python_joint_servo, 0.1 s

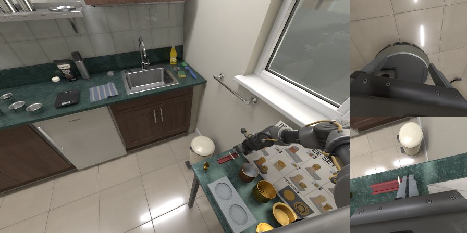R joints 62 55 -113 71 -20 -5 -82, 539 -503 844, 37 7 -93, 17 -99 0, 4. L joints -17 10 -28 27 1 -1 -73, 15 312 522, 11 -2 -99, 97 -21 11, 110. Torso joints 921. Base. Camera 132 -18 1621, 71 -16 -69, -22 -98 0
right.servo_j([1.085, 0.954, -1.967, 1.233, -0.352, -0.080, -1.432])
right.gripper.move(0.004)
left.servo_j([-0.303, 0.183, -0.488, 0.472, 0.020, -0.011, -1.267])
left.gripper.move(0.110)
torso.move(0.921)
base.move(0.000, 0.000, 0.000)

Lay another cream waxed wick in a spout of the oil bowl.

right.servo_j([1.147, 1.081, -1.942, 1.463, -0.432, -0.217, -1.346])
right.gripper.move(0.000)
left.servo_j([-0.303, 0.183, -0.489, 0.471, 0.020, -0.010, -1.267])
